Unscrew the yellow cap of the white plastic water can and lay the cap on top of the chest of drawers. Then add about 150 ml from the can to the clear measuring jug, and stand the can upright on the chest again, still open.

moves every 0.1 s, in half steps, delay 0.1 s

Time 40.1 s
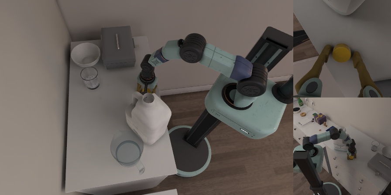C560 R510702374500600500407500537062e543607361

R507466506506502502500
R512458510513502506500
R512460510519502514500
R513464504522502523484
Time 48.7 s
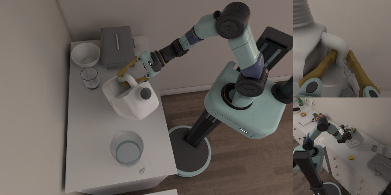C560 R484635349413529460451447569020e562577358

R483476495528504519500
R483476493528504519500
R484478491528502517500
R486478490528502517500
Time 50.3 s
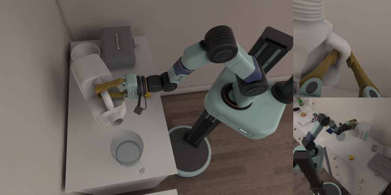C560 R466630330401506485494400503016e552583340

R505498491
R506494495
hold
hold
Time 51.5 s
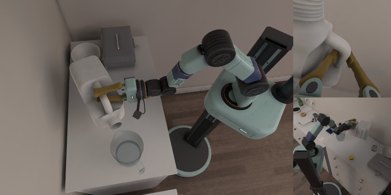C560 R466631329401506485494400502016e551583339

R509496497509500505500
R511498493511500505500
R515502486513500506500
R519504479515498507500
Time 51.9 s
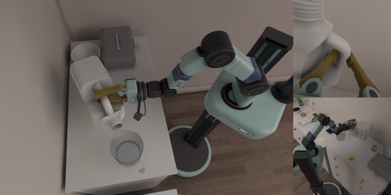C560 R467632328401505486495400499016e551584338

R520506477517498507500
R516502480516500509500
R515498486516500509500
R514494488516498509500
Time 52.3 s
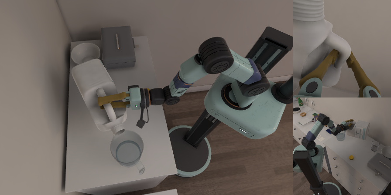C560 R469634323401503486499401490016e550586335

R511492491512498508500
R508490494510498507500
R507490498
hold
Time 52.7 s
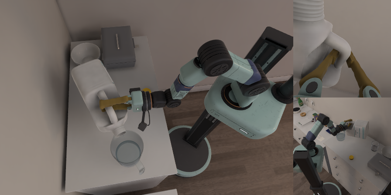C560 R471634321401501485502401484016e549587334

hold
hold
hold
hold
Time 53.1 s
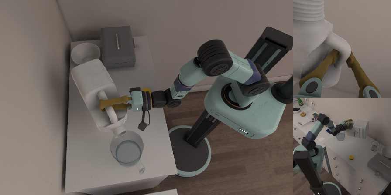C560 R471634321401501485502401484016e549587334

hold
hold
hold
R508490500
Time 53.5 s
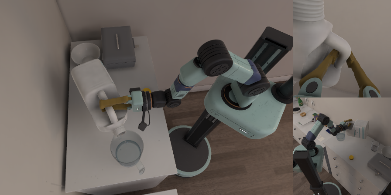C560 R471634321401501485502401484016e549587334

R510490501
hold
hold
R506494500
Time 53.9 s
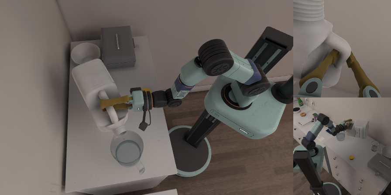C560 R471634321401501485502401484016e550586334

hold
hold
hold
hold
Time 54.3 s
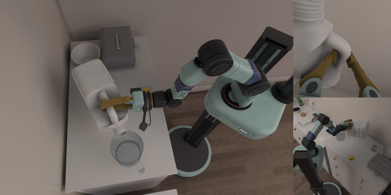C560 R471634321401501485502401484016e550586334

hold
hold
hold
hold
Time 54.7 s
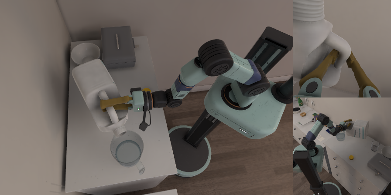C560 R471634321401501485502401484016e550586334

hold
hold
hold
hold
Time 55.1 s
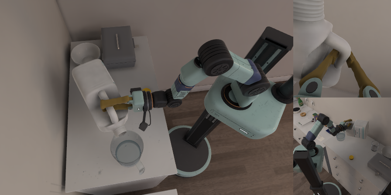C560 R471634321401501485502401484016e550586334

hold
hold
hold
hold
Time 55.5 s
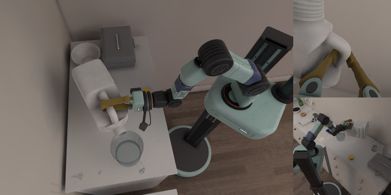C560 R471634321401501485502401484016e550586334

hold
hold
hold
hold
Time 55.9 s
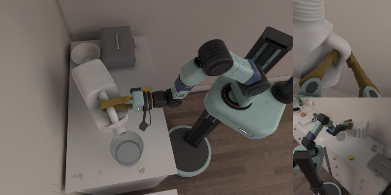C560 R471634321401501485502401484016e550586334

hold
hold
hold
hold
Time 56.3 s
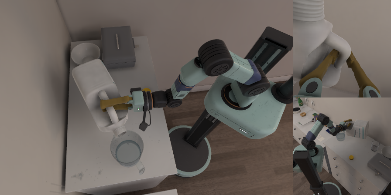C560 R471634321401501485502401484016e550586334

hold
R507492498507500504500
R507492498508500507500
R507492498
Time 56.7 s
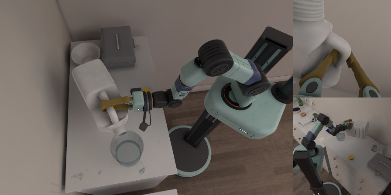C560 R471634321401500485502401484016e550586333

hold
hold
hold
hold
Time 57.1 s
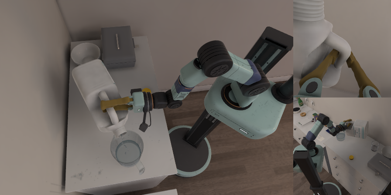C560 R472634321401500485503401483016e549587333

hold
hold
hold
hold
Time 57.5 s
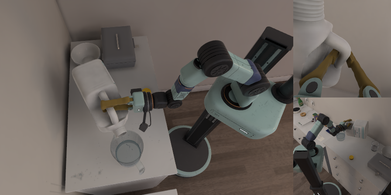C560 R472634321401500485503401483016e549587333

hold
hold
hold
hold
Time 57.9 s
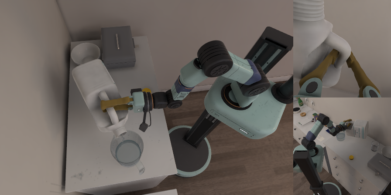C560 R472634321401500485503401483016e549587333

hold
hold
hold
hold
